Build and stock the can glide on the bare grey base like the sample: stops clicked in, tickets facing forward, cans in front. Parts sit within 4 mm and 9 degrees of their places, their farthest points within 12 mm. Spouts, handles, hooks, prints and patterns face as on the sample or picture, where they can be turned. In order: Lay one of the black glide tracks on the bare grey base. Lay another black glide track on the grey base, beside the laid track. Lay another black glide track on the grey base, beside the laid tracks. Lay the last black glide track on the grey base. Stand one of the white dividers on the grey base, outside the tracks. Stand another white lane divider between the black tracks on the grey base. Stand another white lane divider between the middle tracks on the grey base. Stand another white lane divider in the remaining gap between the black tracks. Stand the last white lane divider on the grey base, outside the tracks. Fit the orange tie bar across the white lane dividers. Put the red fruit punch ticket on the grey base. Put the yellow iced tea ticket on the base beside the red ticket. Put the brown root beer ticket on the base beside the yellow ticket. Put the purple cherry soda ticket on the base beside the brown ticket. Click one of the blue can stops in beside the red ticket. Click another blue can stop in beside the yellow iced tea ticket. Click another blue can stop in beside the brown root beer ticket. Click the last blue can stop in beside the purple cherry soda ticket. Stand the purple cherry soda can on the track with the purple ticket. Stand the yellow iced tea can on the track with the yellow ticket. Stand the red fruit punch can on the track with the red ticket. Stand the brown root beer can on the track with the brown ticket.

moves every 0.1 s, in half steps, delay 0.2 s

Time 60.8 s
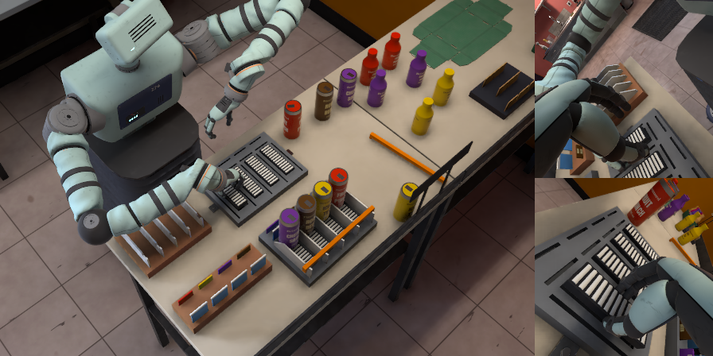C555 R474865495499600499576501564031t512517604i520560605m505560605e393828446 L468831524500600500575500567046t513490605i520431605m506431605e521781602

R497504500
R497504500
R497504500
R497502500
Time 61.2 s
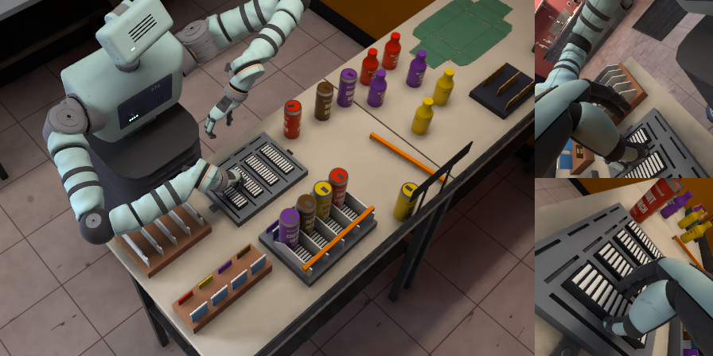C555 R474866495498600498576503564031t512517604i520560605m505560605e394829446 L468831524500600500575500567046t513490605i520431605m506431605e521781602

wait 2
Rt501508499i500496499m500496499
Rt500501500i500499500m500499500
Rt500499500i500501500m500501500
Rt500499500i500502500m500502500
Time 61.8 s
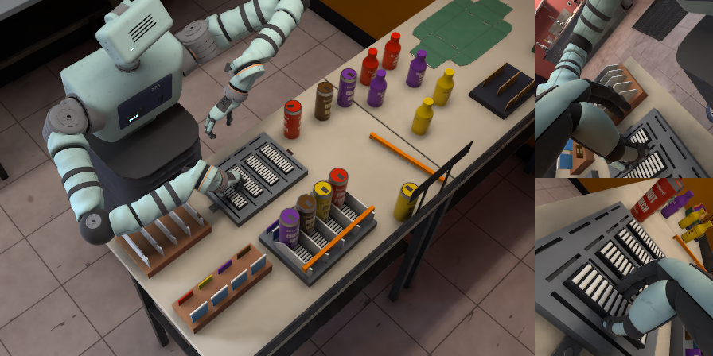C555 R474867495498600498576502564031t512516604i520560605m505560605e393829446 L468831524500600500575500567046t513490605i520431605m506431605e521781602

Rt500499500i500503500m500503500
Rt500498500i500503500m500503500
Rt500495500i500508500m500506500
Rt501496500i500509500
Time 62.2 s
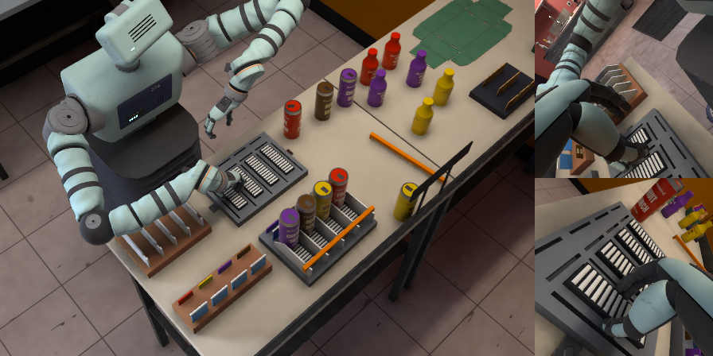C555 R474867495498600498576502564035t512514604i520561605m505562605e393829446 L468831524500600500575500567046t513490605i520431605m506431605e521781602

Ri500508500
Ri500502500m500503500
hold
Ri500499500m500501500
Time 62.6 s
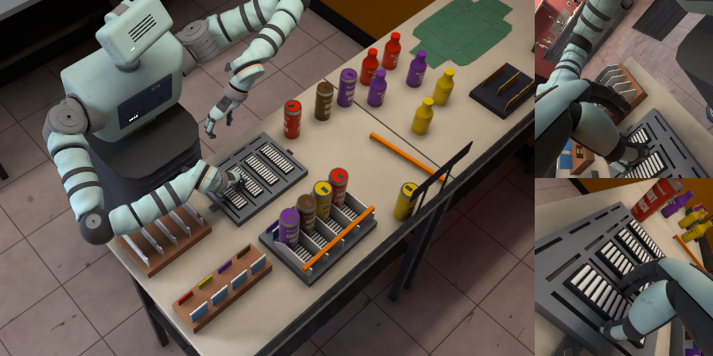C555 R474867495498600498576503564046t512510604i520570605m505567605e393829446 L468831524500600500575500567046t513490605i520431605m506431605e521781602

hold
Ri500498500
hold
R497490500 L494498495t500495500i500505500m500505500
R497476500 L485502483t500489500i500511500m500511500
R495454496500504500500 L474508465t500488500i500512500m500512500
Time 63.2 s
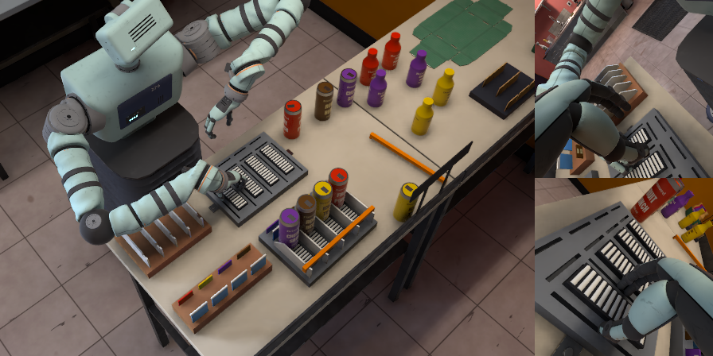C555 R474867495498600498576503564047t513510604i520569605m505569605e393829446 L468831524500600500574500567046t513490605i520431605m506431605e521781602

R489430481501512498500 L458516443t500498500i500501500m500501500
R481418463501518498500 L446520429t500493499i499503500m499503499
R474422442501522498500 L441522419t500497500i500503500m500503500e481488390
R468434427500522500500 L441524417t500496499i500503500m500503500
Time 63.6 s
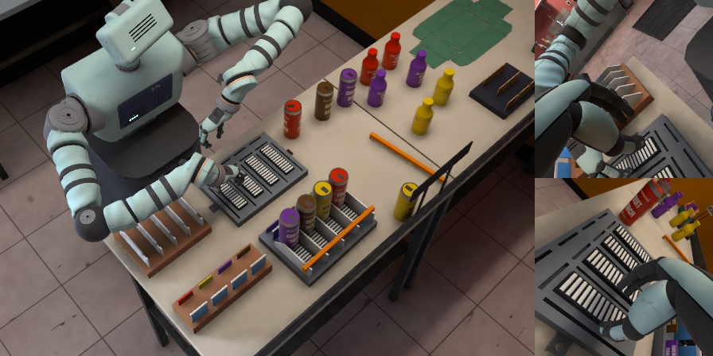C555 R473855492499600498580502560047t513510604i520568605m505569605e392823445 L461834515500600501575499567028t513481605i520440605m506440605e521780591

R462446418500522500500 L441524419t500499500
R460456414500522500500 L444522419497502500500t500498500i500501500m500501500
R461462412500520500500 L442522418t500493498i499504499m500504499
R463466411500520500500 L444524419t500499500i500501500m500501500e451518409
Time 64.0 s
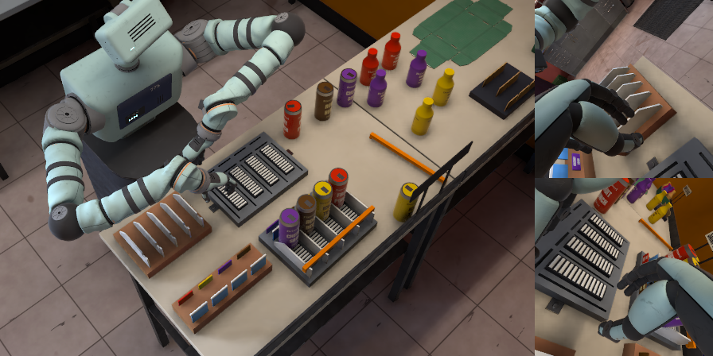C555 R466842475499600499589501545047t513510604i520568605m505569605e380813441 L449840496500600501575499566021t513477604i520443605m506443605e515778567

R461468410500522500500 L444524419t500502500e446520416
R460470411500522500500 L445522420e443524421
R463472414500522500500 L447520424
R468476427498518499500 L456524436
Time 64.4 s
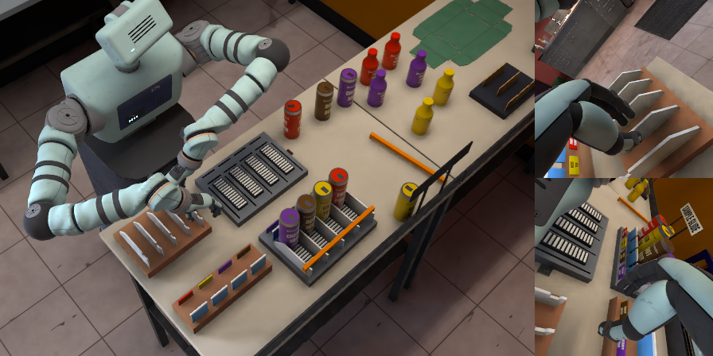C555 R457836454499600500595501530047t513510604i520568605m505569605e367809440 L437846478500600501575499566018t513475604i520445605m506445605e504782546

R478482450498512499500 L468530453
R489488471500508500500 L481532473497500500500
R497494490 L495538491
L500536500
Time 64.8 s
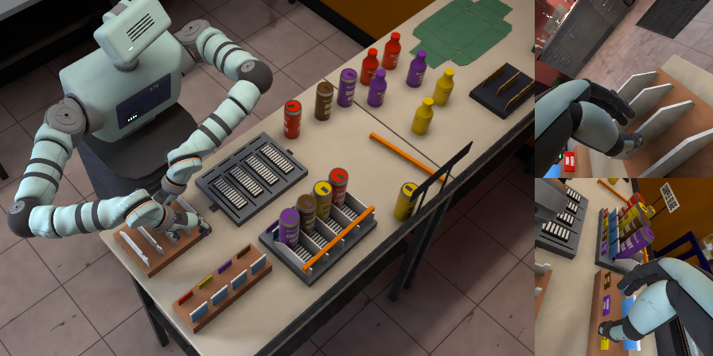C555 R451832440500600500598500519047t513510604i520568605m505569605e359807440 L428851466500600501575499566019t513477604i520445605m506445605e493789533

L500530503
L499522504
hold
hold
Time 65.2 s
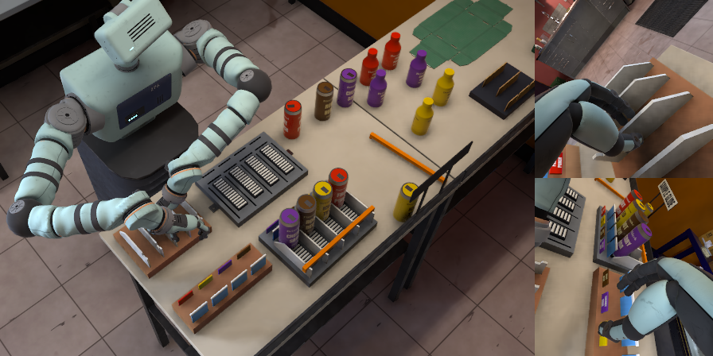C555 R451831439500600501598500517047t513510604i520568605m505569605e358806440 L427859464500600500575500566019t513477604i520445605m506445605e492794531

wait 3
R502496504
R502496507 L504496505
hold
hold
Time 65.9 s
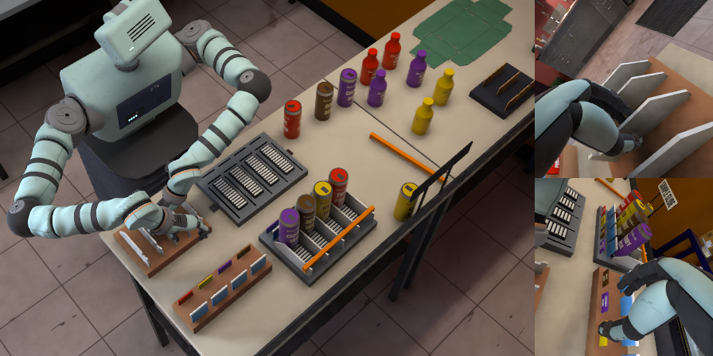C555 R451831439500600501598500517047t513510604i520568605m505569605e359806440 L427861464500600500575500566019t513477604i520445605m506445605e492794531

hold
Lt500498500i498503500m498503500
Lt500494500m498505499
Li499503500
Lt500494500i500504500m499505499
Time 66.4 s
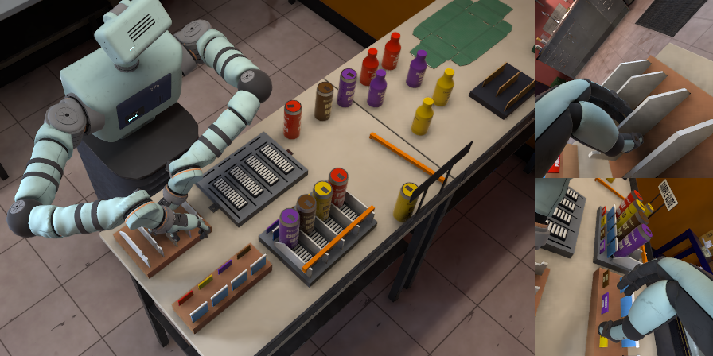C555 R451831439500600501598500518047t513510604i520568605m505569605e359806440 L428861464500600500575500566017t513476604i519446605m504446605e492794531

Lt501493500i500504500m500505500
Lt501492499i499505499m500505499
Lt501493499i499506499m500506499
Lt501492498i499506498m500506497
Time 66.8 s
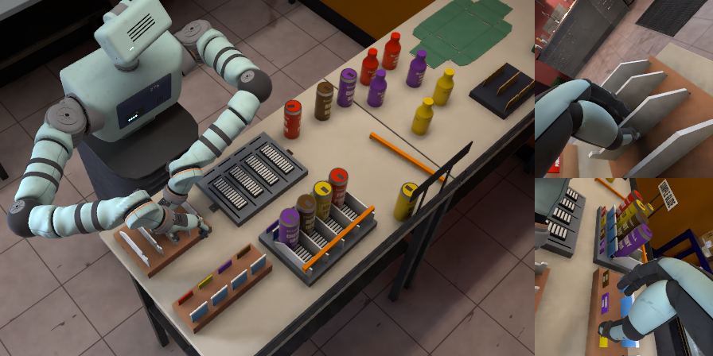C555 R451831439500600501598500517047t513510604i520568605m505569605e359806440 L428861464500600500575500566004t513468604i519450605m503452604e492794531

Lt501489497i500506499m501507497
Lt501487495i500507498m501507496
Lt501486495i500507497
Lt501485494i499508497
L499496504t500485493m500507496
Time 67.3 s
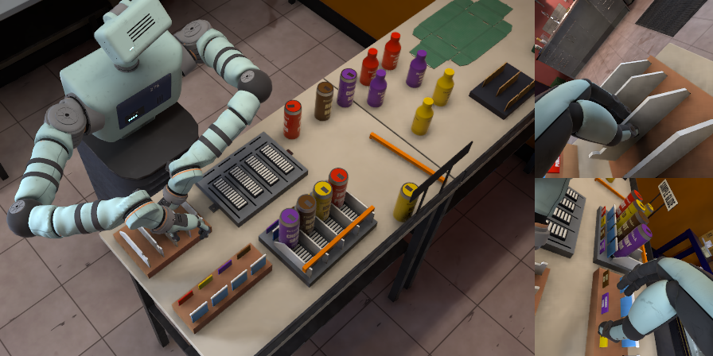C555 R451831439500600501598500517047t513510604i520568605m505569605e359806440 L428861464500600500575500566000t514466604i518454605m504454604e492794531

L499482504
L500462503
L504436505e505470514
L511414511e507456520
L532414527
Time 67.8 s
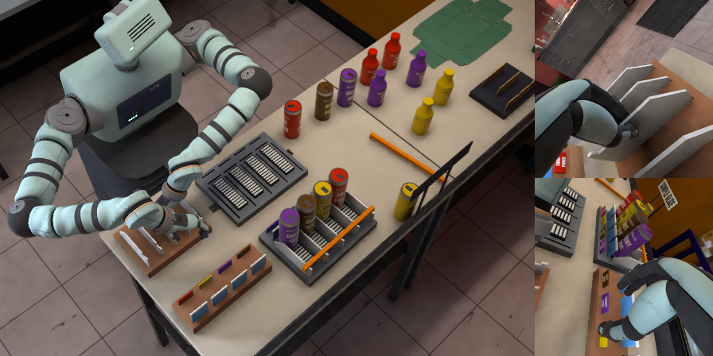C555 R451831439500600501598500517047t513510604i520568605m505569605e359806440 L428855464500600500575500566000t513466604i518454605m504454604e493793531

R500496503 L553426543498500499500
L571448555
L581466559
L584480562500500500500
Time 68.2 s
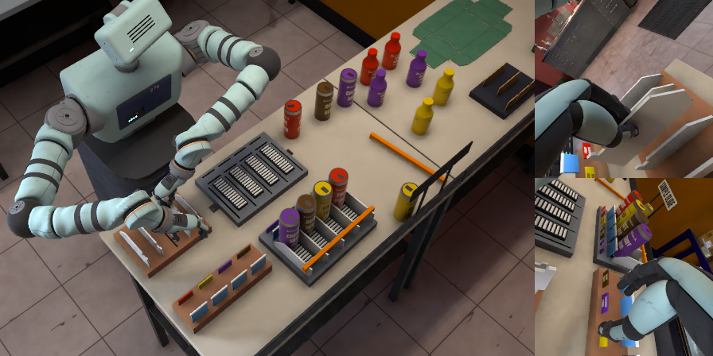C555 R451831439500600501598500517047t513510604i520568605m505569605e359807440 L436839471501600499575500566000t513466604i518454605m504454604e498783540

L585490563e557506577
L584500565500500497500
L584504565
L587508564
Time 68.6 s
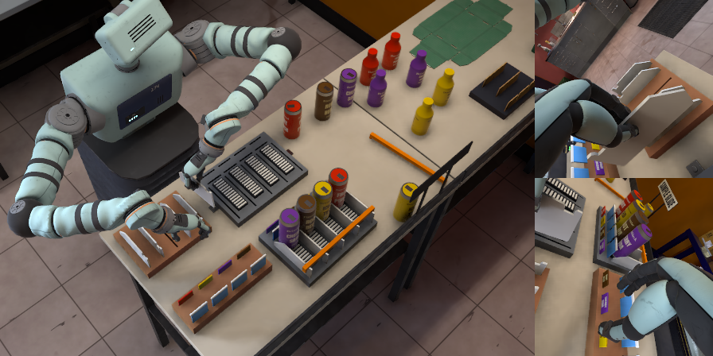C555 R451831439500600501598500518047t513510604i520568605m505569605e359807440 L453835482500600498575501566000t513466604i518454605m504454604e512782557

L587508564
L585510563501500498500e527518584
L584510565500500497500
L584508565
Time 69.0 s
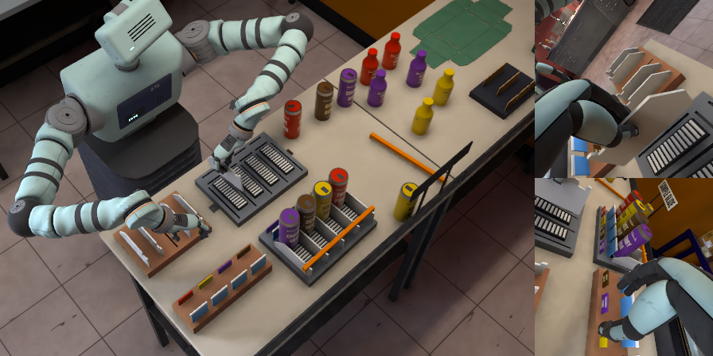C555 R451831439500600501598500518047t513510604i520568605m505569605e359806440 L474837497501600497575501566000t513466604i518454605m504454604e522787576

L585508563
L585510563501500498500
L585512563500500497500
L584514562
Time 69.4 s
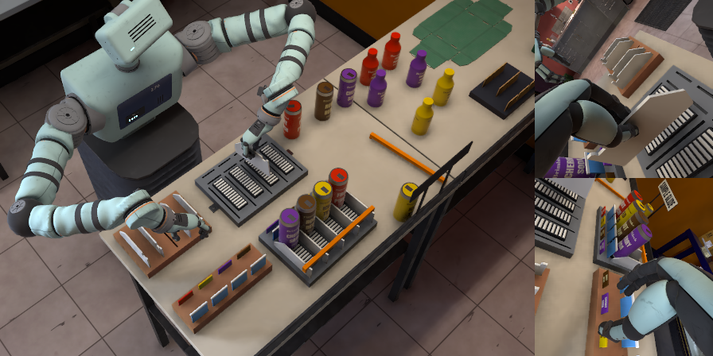C555 R451831439500600501598500517047t513510604i520568605m505569605e359807440 L493839511502600496575501566000t513466604i518454605m504454604e525791595

L581520559e492508550
L569532551
L551542539500500497500
L527540524
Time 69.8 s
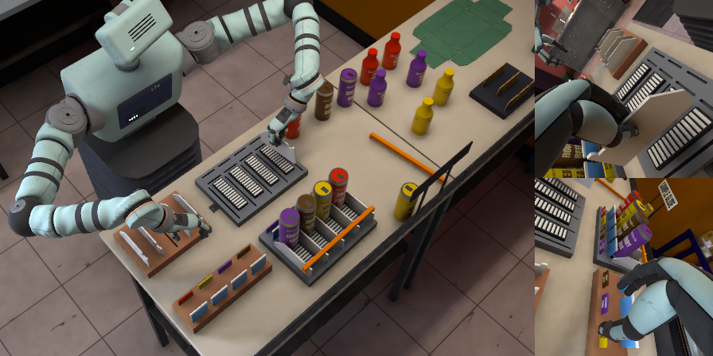C555 R451831439500600501598500517047t513510604i520568605m505569605e359807440 L509842522503600495575501566000t513466604i518454605m504454604e524794610

L510530510
L502516504
hold
hold
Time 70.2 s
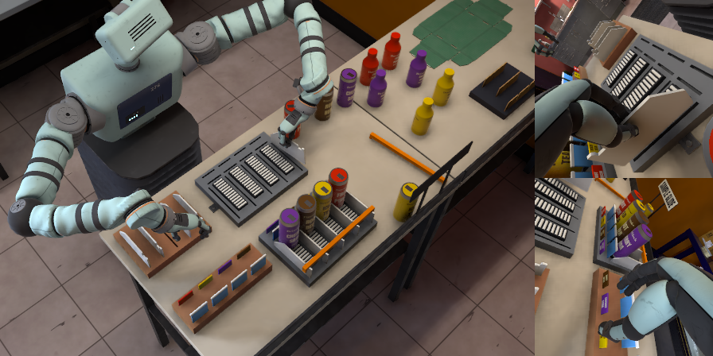C555 R451831439500600501598500517047t513510604i520568605m505569605e359807440 L516851528504600495575500566000t513466604i518454605m504454604e523796615

L497496500
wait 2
L497496500
L496496499
hold
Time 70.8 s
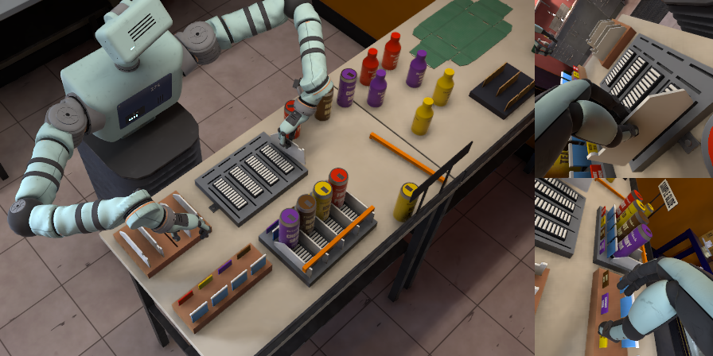C555 R451831439500600500598500517047t513510604i520568605m505569605e359806440 L516852528504600495575500566000t513466604i518454605m504454604e523796614

hold
hold
L500500500500504503500
L501504498501508508500
L501508498504510511500
